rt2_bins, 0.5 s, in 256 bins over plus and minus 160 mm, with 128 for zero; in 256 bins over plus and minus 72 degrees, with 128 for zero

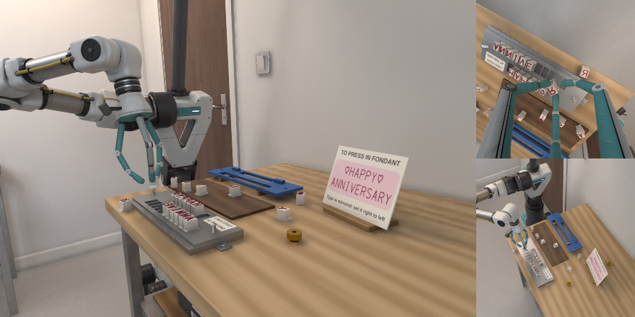R 528 -278 84, 20 8 -98, -98 1 -20, 25, tips 0 -19 200, 16 10 199, -17 10 200. Camera 1302 -502 268, -84 52 -19, 53 85 -4

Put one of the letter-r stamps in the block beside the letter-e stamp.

0 161 132 124 150 135 58 221 128 128 128 128 128 128 128 128 128
